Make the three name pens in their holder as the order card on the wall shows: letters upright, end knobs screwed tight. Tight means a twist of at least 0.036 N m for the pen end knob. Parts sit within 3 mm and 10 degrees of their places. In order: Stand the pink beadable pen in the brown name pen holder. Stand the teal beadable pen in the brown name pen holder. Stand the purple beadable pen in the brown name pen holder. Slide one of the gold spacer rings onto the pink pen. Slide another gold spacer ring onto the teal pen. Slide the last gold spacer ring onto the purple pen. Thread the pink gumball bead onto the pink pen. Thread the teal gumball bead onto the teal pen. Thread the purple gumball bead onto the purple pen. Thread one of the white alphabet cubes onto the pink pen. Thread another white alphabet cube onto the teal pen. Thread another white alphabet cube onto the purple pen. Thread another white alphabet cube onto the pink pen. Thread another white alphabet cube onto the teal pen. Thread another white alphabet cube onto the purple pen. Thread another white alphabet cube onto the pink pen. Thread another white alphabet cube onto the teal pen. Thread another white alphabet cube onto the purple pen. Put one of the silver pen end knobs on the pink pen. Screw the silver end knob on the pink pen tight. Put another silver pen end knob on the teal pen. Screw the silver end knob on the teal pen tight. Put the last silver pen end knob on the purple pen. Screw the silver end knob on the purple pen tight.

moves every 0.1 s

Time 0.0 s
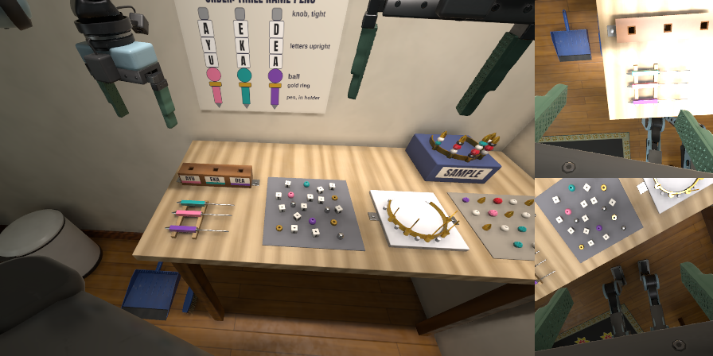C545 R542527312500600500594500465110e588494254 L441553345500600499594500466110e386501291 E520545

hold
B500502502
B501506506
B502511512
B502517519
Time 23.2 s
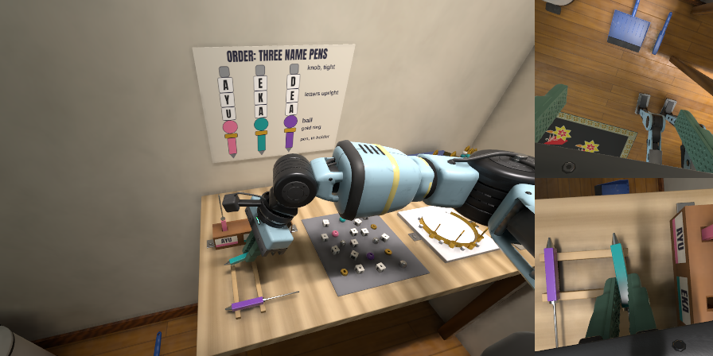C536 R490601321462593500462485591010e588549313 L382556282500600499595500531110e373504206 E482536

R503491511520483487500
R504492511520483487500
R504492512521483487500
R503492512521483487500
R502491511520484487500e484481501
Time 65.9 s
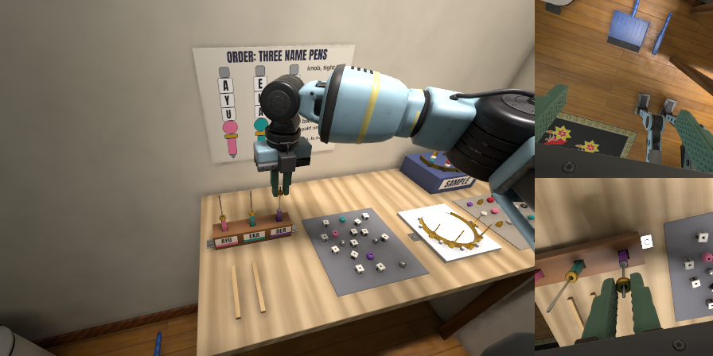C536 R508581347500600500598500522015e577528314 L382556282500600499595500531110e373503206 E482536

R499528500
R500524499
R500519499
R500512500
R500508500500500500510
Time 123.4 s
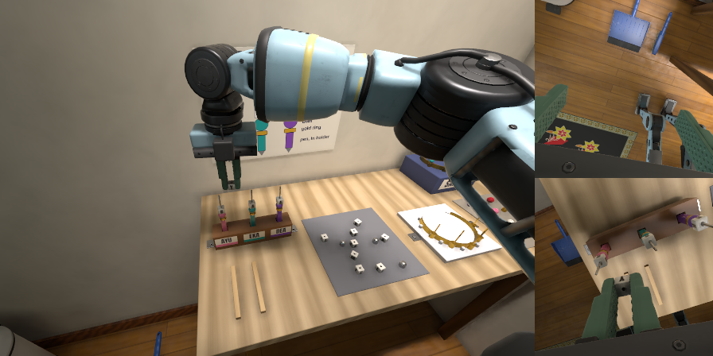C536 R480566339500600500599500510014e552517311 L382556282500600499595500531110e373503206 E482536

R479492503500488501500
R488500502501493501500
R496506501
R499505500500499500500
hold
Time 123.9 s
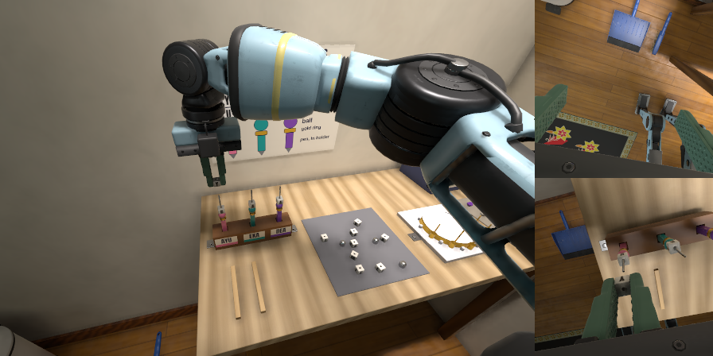C536 R474566340499600501598500522014e545519310 L382556282500600499595500531110e373503206 E482536

hold
R500501500
hold
hold
R500500501
hold
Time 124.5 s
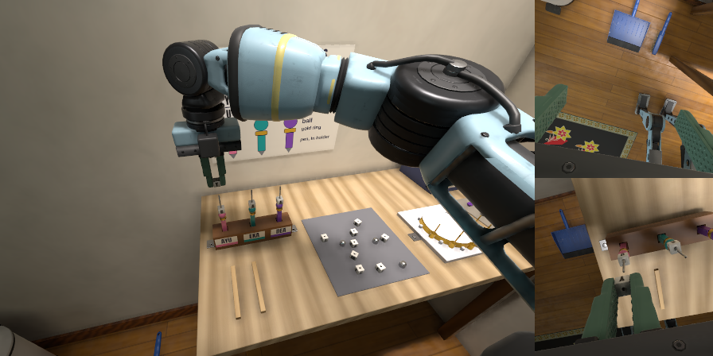C536 R474566340499600500598500522014e545519310 L382556282500600499595500531110e373503206 E482536

hold
hold
R500507499500499499500
R499514499500497499500e499504501
R499516500e500504501
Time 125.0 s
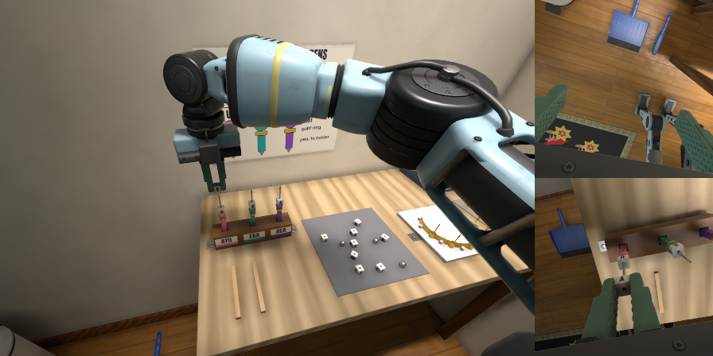C536 R474570340500600500597499525014e545520310 L382556282500600499595500531110e373504206 E482536

R500514500
R500512500
R500509500
hold
hold
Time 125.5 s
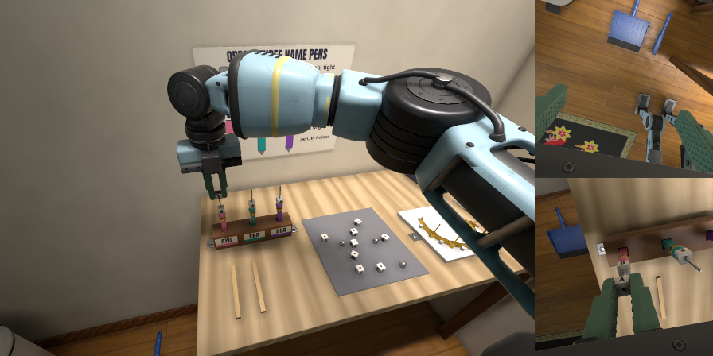C536 R474574340500600500597500525014e545522311 L382556282500600499595500531110e373503206 E482536

R500500500
hold
R500502500
R500510500
R500518500
R501518500
R501512500500499500510
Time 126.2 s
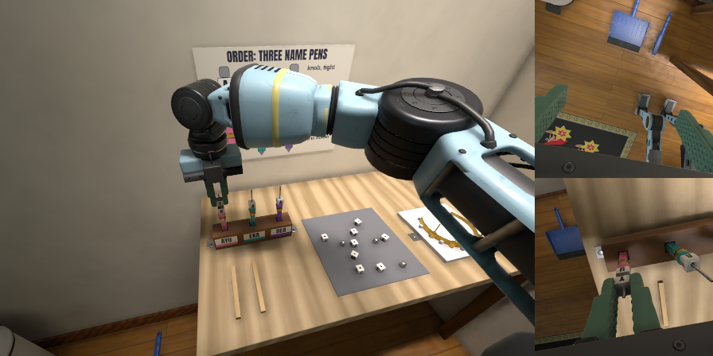C536 R474580340500600500597499525014e546525312 L382556282500600499595500531110e373503206 E482536

R500505500500500500507
hold
hold
hold
hold
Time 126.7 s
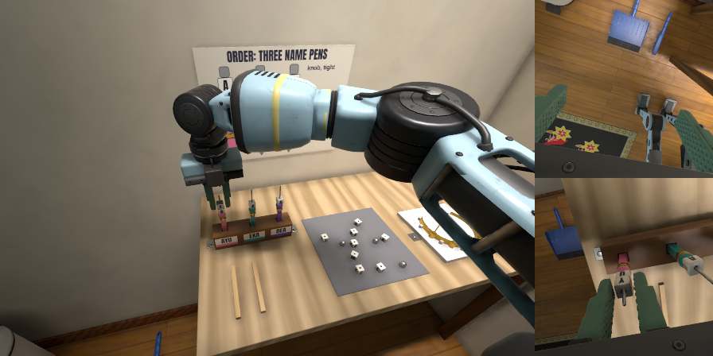C536 R474582340501600500597499525021e546526312 L382556282500600499595500531110e373503206 E482536

R501500498
R504497486500499500500
R509495475500498501500e517490502
R520497474499493501500e528491503
R529501481499487500500e533497504
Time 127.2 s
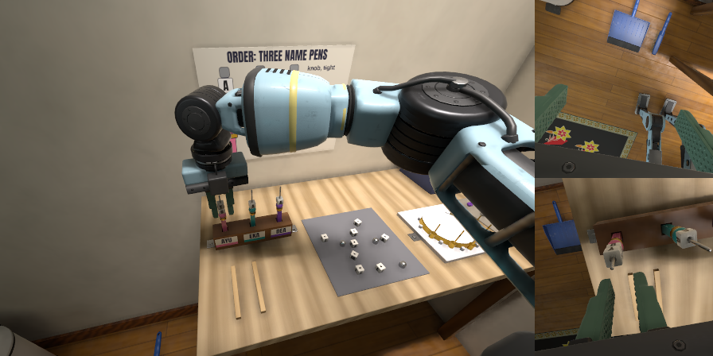C536 R478581332500600500596500529021e553523313 L382556282501600499595500531110e373504206 E482536

R534505491499483500500e535502504
R535507500499481500500e534505503
R535509503500481500500e535505501
R534509503500481500500
R534509504500480500500
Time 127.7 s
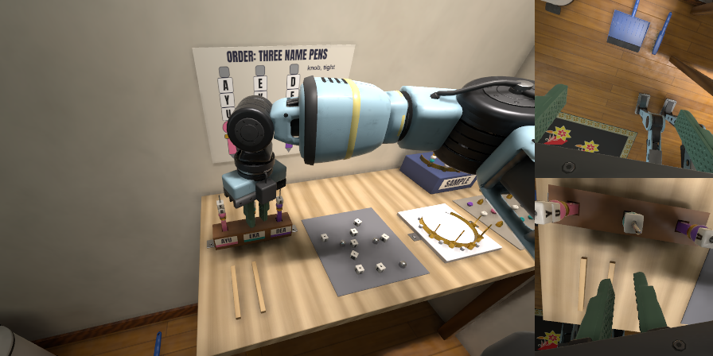C536 R497584330499600500580500560021e572525314 L382556282501600499595500531110e373503206 E482536

R535509504499480500500
R535509503499481499500
R534508504500481499500
R534508504500481500500e529505493
R534509504500481500500e530503491
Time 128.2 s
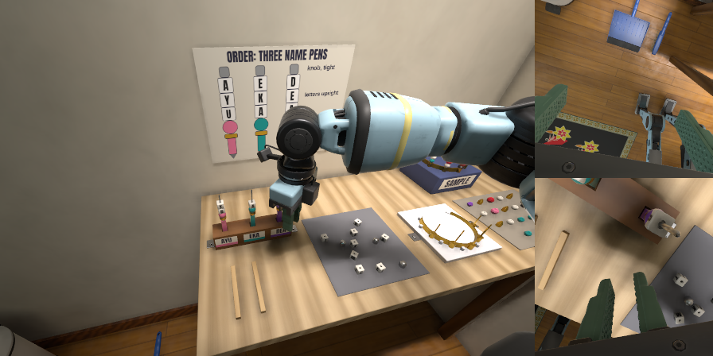C536 R516589332500600500553500585021e590529311 L382556282501600499595500531110e373503206 E482536

R534509503500481500500
R534508503500481500500
R535508504500481500500
R534509504500481500500
R534509503500481500500
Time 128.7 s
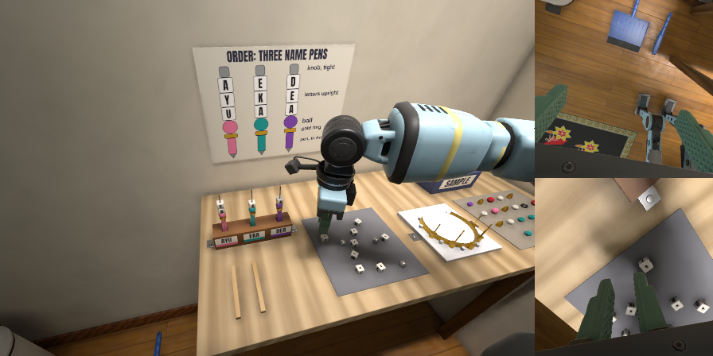C536 R534594334500600500519500598021e606534305 L382556282500600499595500531110e373503206 E482536

R534509504500481500500
R534509504500481500500e522504484
R533510503500481500500
R528512503500484500500
R522515502500488499500
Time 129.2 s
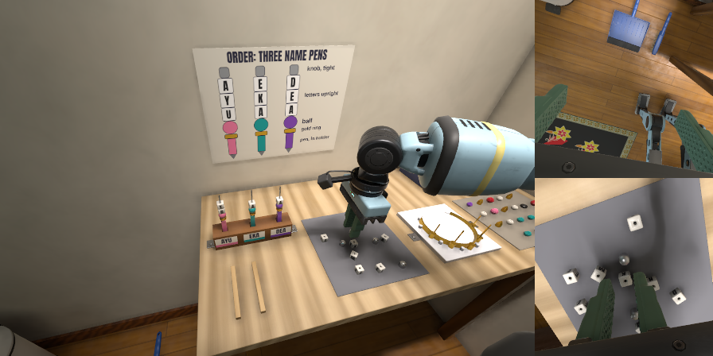C536 R552600336499600500485500599021e618538297 L382556282500600499595500531110e373504206 E482536

R513514501500493499500
R505511500
R501506500
R500502500500500500500
hold
hold
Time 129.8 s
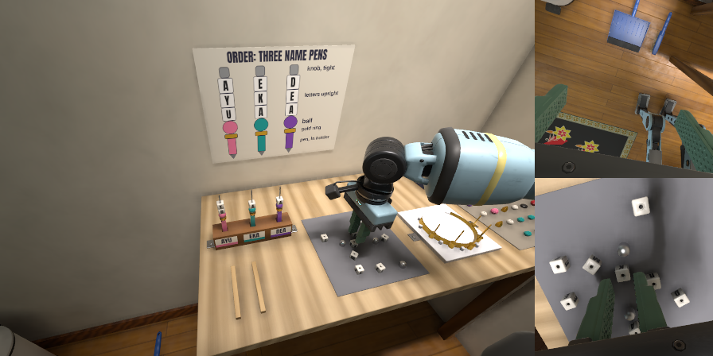C536 R555605336500600500479500598021e620540295 L382556282500600499595500531110e373504206 E482536

R499507500500499500500
R499514499500498500500
R500516499
R500514499
R500510500
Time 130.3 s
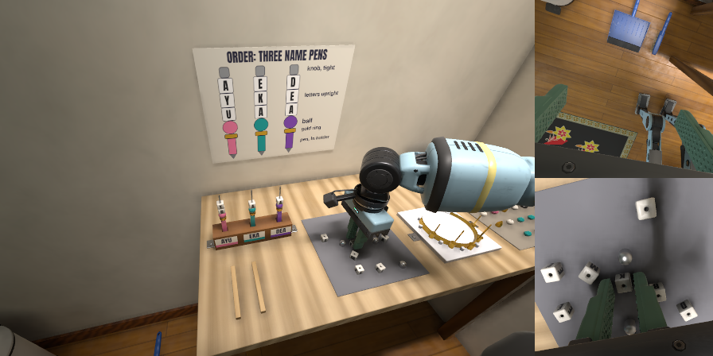C536 R555611336500600500477500597021e620542296 L382556282500600499595500531110e373504206 E482536

R500507500
hold
hold
R500500500500500500479
hold
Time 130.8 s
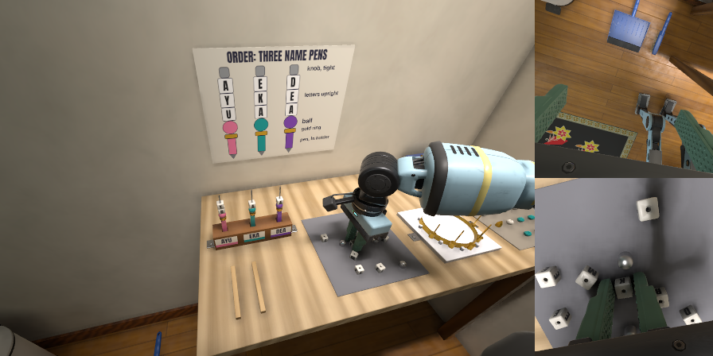C536 R555613336500600500477500597019e619542296 L382556282500600499595500531110e373504206 E482536

hold
hold
hold
hold
R500485500500502500500
R499472501500505500500e502489498
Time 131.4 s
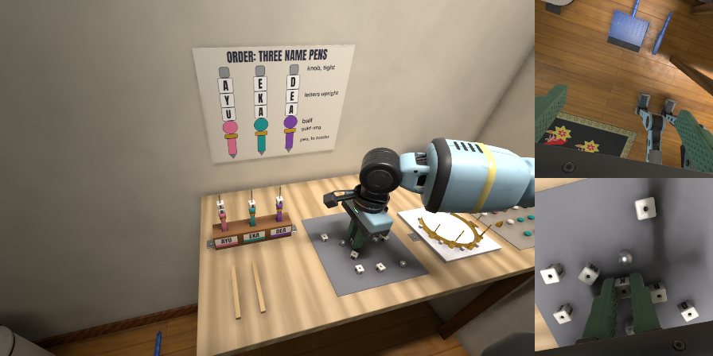C536 R555608336500600500479500598014e620542296 L382556282500600499595500531110e373504206 E482536

R493469501500510500500e497487502
R485473502500516500500e492488507
R478476503500519500500e485489511
R474477504500519500500
R473478504500519500500
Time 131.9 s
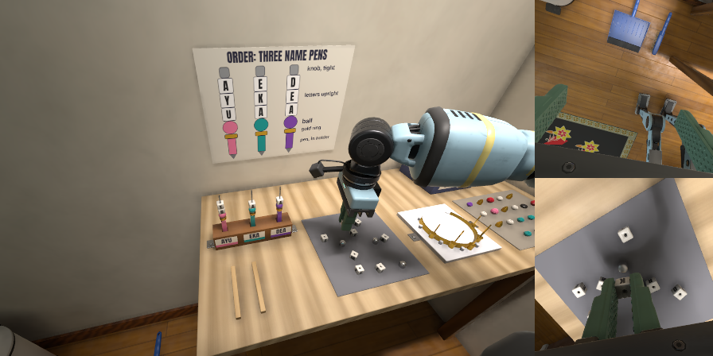C536 R545594337500600500510500600014e614535300 L382556282500600499595500531110e373504206 E482536

R473479504500519500500
R473479503500519500500
R473479503500519500500
R473479504500519500500e476486510
R472479504500519500500e475484509
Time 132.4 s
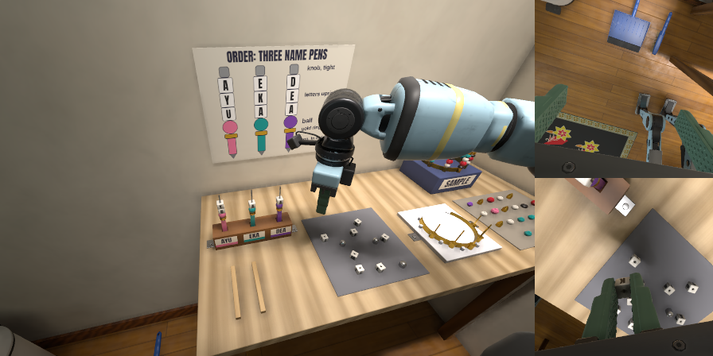C536 R530582339500600500545500589014e602529306 L382556282500600499595500531110e373503206 E482536

R473479504500519500500
R473478504500519500500
R473479504500519500500
R473478504501519500500
R473479503500519500500
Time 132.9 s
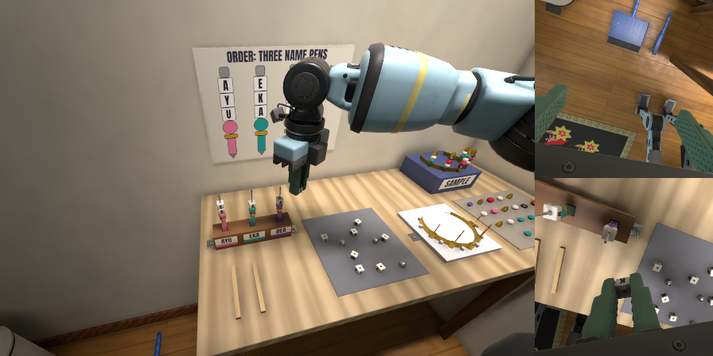C536 R516571341500600500574500568014e588522310 L382556282500600499595500531110e373503206 E482536

R472480503500519500500
R471482504500519500500e469486502
R470485504501519500500
R469490504501519500500
R469496505500518500500
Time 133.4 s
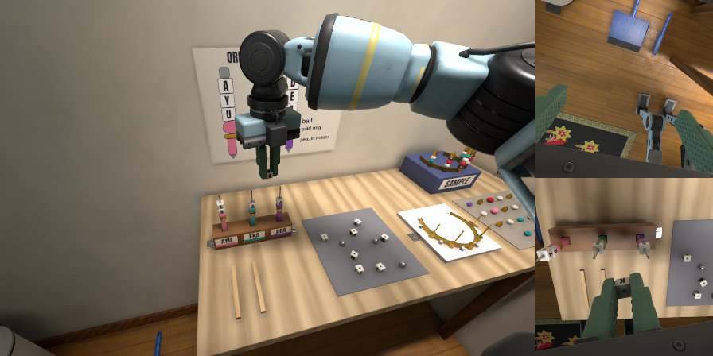C536 R499563343500600500593500537014e571516311 L382556282500600499595500531110e373504206 E482536

R472501504500516500500
R478505503500512500500
R488508502501507501500
R496508501
R500505500500501500500
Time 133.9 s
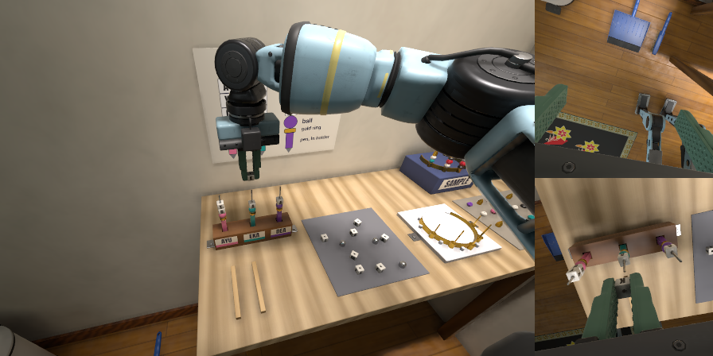C536 R491566345499600501598500522014e561517312 L382556282500600499595500531110e373504206 E482536

R500502500
hold
hold
R500507500500498500500
R500514500500496500500e501503501
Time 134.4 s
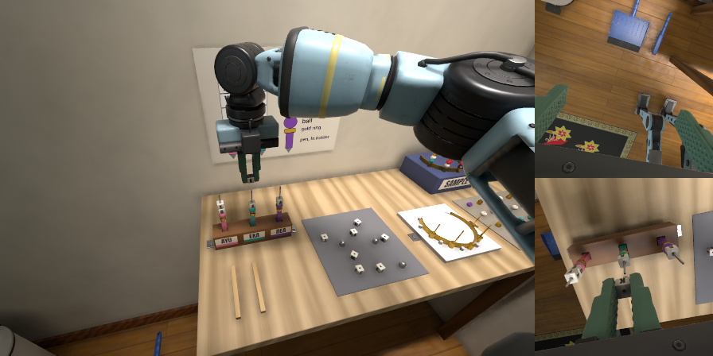C536 R491568345500600500597500524014e561518312 L382556282500600499595500531110e373504206 E482536

R500516500
R500514499
R501513499
R500510500
hold
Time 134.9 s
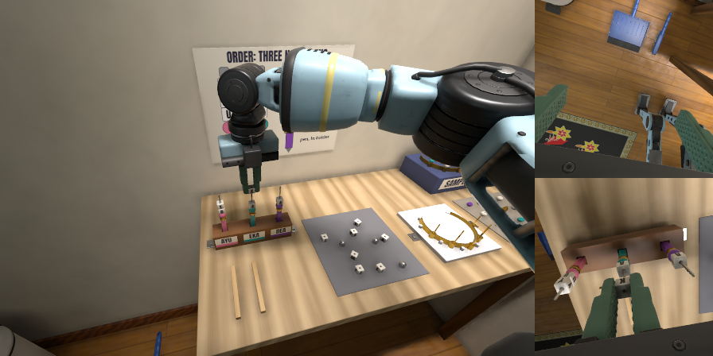C536 R491575344500600500597500525014e562521313 L382556282500600499595500531110e373504206 E482536

hold
R500500500
hold
R500502500
R499510499
R499518499
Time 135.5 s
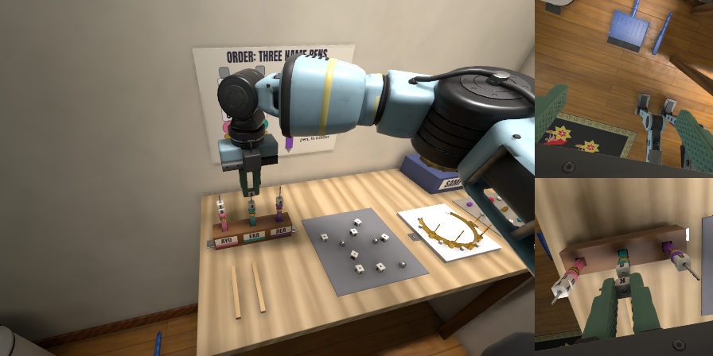C536 R491578344500600500597500525014e562522313 L382556282500600499595500531110e373504206 E482536

R499518499
R499512499500500500510
R500505499500500500507
R500502500
hold
hold
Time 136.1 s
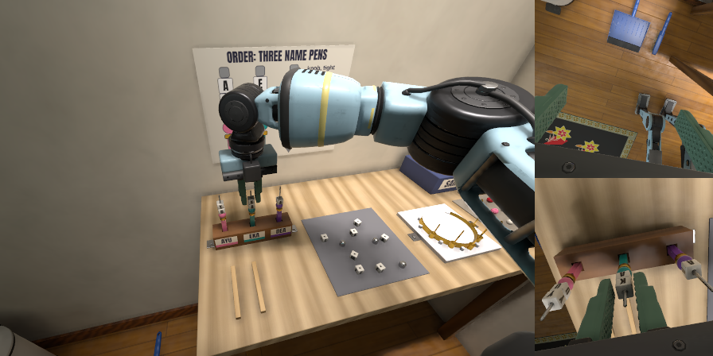C536 R491582344500600500597500525021e562525314 L382556282500600499595500531110e373504206 E482536

hold
R504497485
R510495472e519491498
R523498469e530491497
R535504471499501500500e542494495
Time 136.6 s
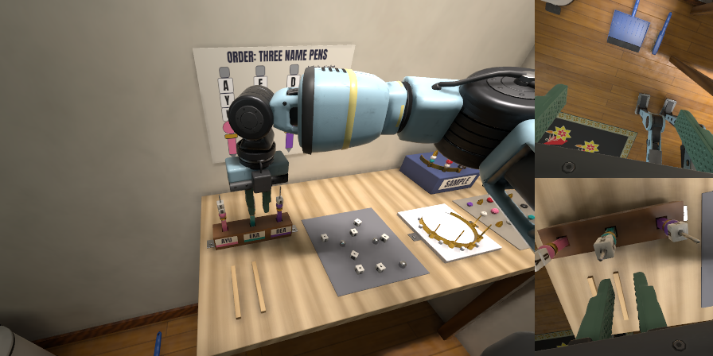C536 R498581333500600500597500525021e570522313 L382556282501600499595500531110e373503206 E482536

R545511478
R551515484499501500500
R553518487500502500500
R552518487500502500500
R552517487e549509481
